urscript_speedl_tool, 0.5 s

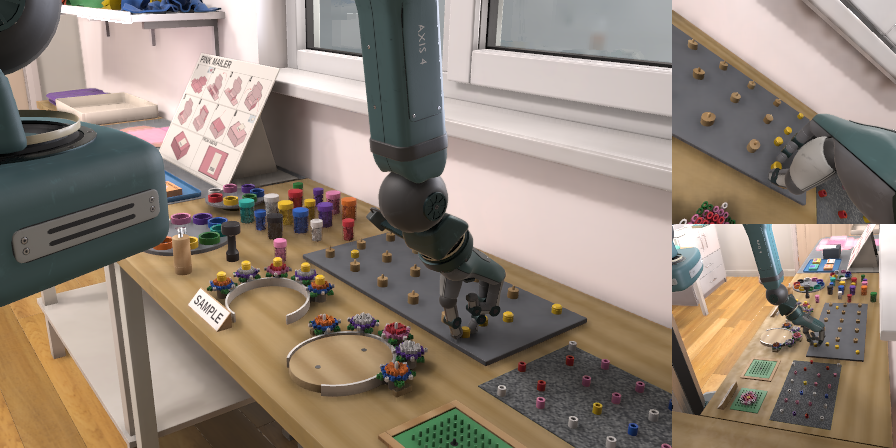R 168 434 807, -5 99 9, 89 0 45, 3, tips 15 33 124, 16 59 125, 7 43 69. Camera 1207, 0 34 94, 100 1 0

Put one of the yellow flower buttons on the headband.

speedl(in_tool([0.037, -0.051, -0.077, 0.00, 0.00, -0.08]), a=5)
rq_move(254)
set_thumb([0.000, 0.000, 0.000])
set_index([0.000, 0.000, 0.000])
set_middle([0.000, 0.000, 0.000])
